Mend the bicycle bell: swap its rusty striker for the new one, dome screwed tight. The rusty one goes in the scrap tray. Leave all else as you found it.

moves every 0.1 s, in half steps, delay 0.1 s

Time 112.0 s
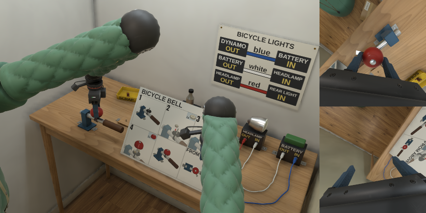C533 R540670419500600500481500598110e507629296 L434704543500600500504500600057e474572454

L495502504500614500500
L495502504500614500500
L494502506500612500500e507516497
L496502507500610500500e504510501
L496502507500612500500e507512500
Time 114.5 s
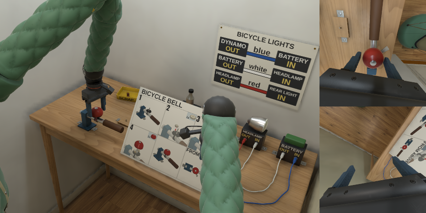C533 R540670420500600500481500598110e507629296 L433704543500600499437500422067e449542477

L497500501500390500500
L496500499502388501500
L496500499503386499500
L496500499501384498500e561576449
L496500499501386498500
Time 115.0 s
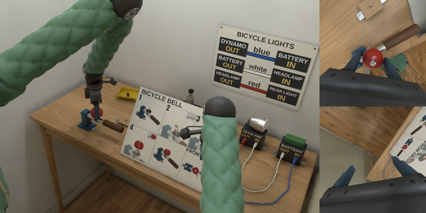C533 R540670420500600500481500598110e507629296 L434704543500600500532500405065e461553467

L493500503500386500500
L496500502500388500500e549570460
L497500501500388500500
L497500501500388500500
L496502499500388500500e539564464
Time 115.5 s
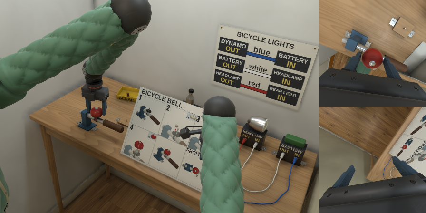C533 R540670420500600500481500598110e507629296 L433704543500600500598500479065e468561461

L494500501500386500500
L494500501500388500500
L496500502500388500500e531558468
L497500501500386500500
L494500501500388500500e529554471
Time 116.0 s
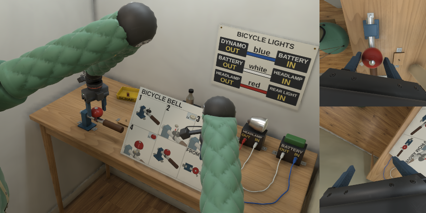C533 R540670420500600500481500598110e507629296 L433704543500600500568500574065e472568456

L494500501500388500500
L496500502500388500500e525550474
L497502501500386500500
L497502501500388500500e523550472
L496500499500386500500
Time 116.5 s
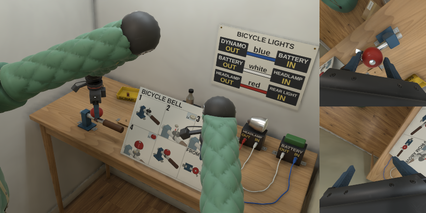C533 R540670420500600500481500598110e507629296 L433704543500600500472500596065e474573454

L496500502500388500500e521546476
L494500501500396500460
L494500501500444500460
L494502501501502498460
L497502501501558498490e511524488
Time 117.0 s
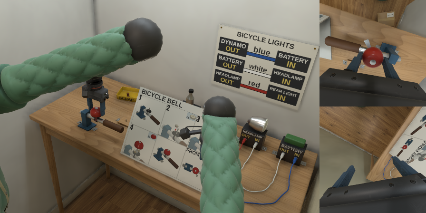C533 R540670420500600500481500598110e507629296 L433704543500600500414500551058e476576452

L496502502500592500490
L496502502500608500490e508520491
L496504502500614500500
L496504502500614500500e507516493
L496504502500612500500
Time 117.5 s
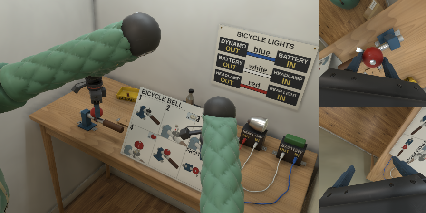C533 R540670419500600500481500598110e507629296 L434704543500600500483500598057e475574453

L495504504500614500500
L495502504500614500500e509518494
L495502504500610500500
L495502504500610500500e507514497
L497502505501610498500
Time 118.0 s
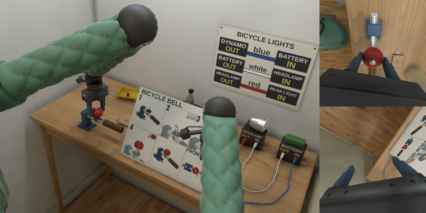C533 R540670419500600500481500598110e507629296 L433704543500600500575500566057e472569456

L497502505501612498500
L497502505501612498500e507516497
L497502505501612498500
L498502506501610498500e506510502
L498502506501612498500
